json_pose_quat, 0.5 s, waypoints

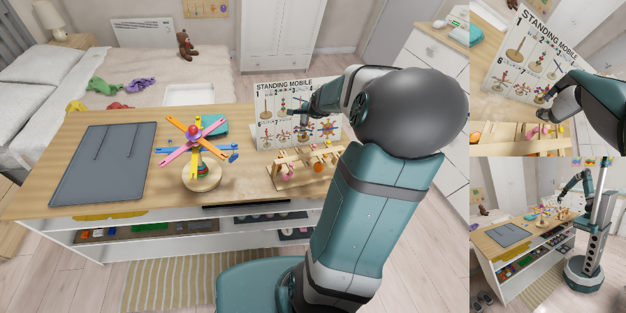R 592 -147 984, 3 -1 -100, 95 -30 3, 13, tips 15 27 125, 15 67 125, 6 43 74. Base. Head -5 50. Camera 17 165 1525, 64 -6 -77, -10 -100 0
{"arm": {"position": [0.592, -0.147, 0.984], "rotation": [0.011, 0.805, 0.593, 0.009], "gripper": 0.013, "thumb": [0.015, 0.027, 0.125], "index": [0.015, 0.067, 0.125], "middle": [0.006, 0.043, 0.074]}, "base": [0.000, 0.000, 0.000], "head": [-0.096, 0.873]}

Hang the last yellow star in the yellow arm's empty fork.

{"arm": {"position": [0.568, -0.275, 0.944], "rotation": [0.012, 0.866, 0.500, 0.006], "gripper": 0.014}, "head": [-0.097, 0.872]}
